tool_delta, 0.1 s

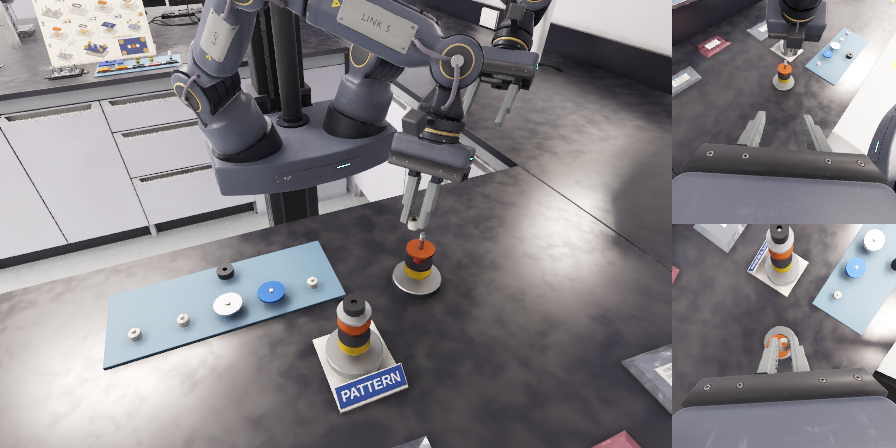R 111 384 490, -20 93 -31, -85 -1 53, 16. L 254 309 687, -41 67 -62, -83 0 55, 53. Base. Camera 528, -2 63 78, 100 3 0

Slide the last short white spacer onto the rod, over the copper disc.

R490486501500500500493 L500500500 B500500500
